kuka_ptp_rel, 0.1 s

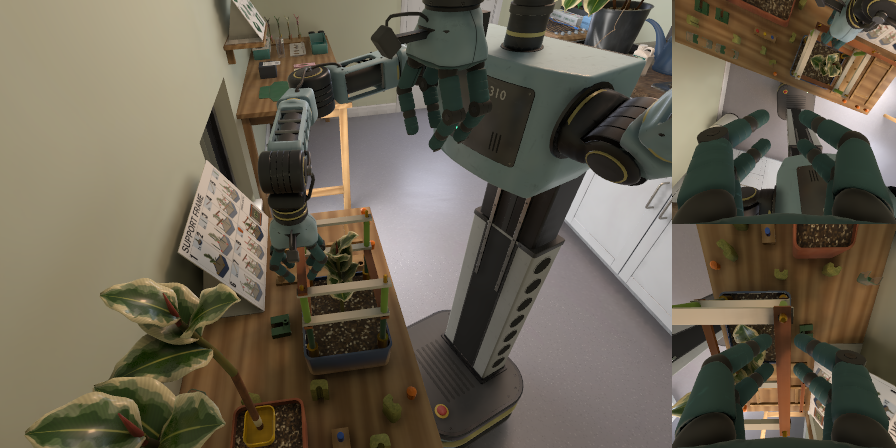R joints 84 12 -88 75 -96 89 -97, 509 -8 315, 0 0 -100, 94 -35 0, 22, tips 19 -20 131, 19 18 131, -19 18 131, -19 -20 131. L joints 149 40 -105 105 -42 102 -26, 344 139 624, 0 0 -100, 0 -100 0, 30, tips 19 23 131, 19 -23 131, -19 -23 131, -19 23 131. Torso joints 822. Base. Camera 634 466 834, -31 -70 -65, -89 45 -6

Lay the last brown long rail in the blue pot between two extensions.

R: PTP_REL {A1 0.47, A2 3.05, A3 0.44, A4 2.00, A5 0.48, A6 0.59, A7 -1.07}
R: GRIP(24.9)
L: PTP_REL {A1 -0.01, A2 -0.07, A3 0.01, A4 -0.04, A5 0.01, A6 -0.01, A7 0.02}
L: GRIP(29.9)
